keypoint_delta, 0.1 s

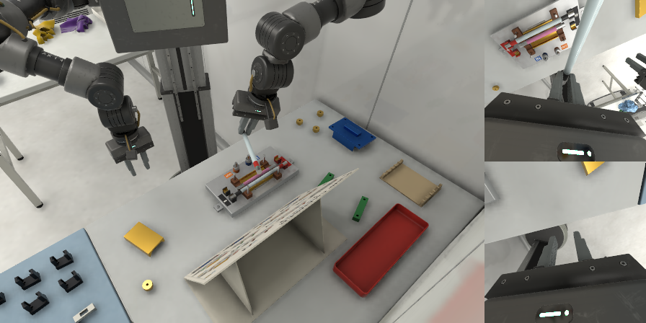R -318 674 608, 0 100 0, -80 0 -60, 32. L -6 563 642, -30 94 17, -95 -29 -10, 11. Base. Camera 797, -2 73 68, 100 2 0

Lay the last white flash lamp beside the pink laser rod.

R500500500 L492509501484495476471495489 B500500500
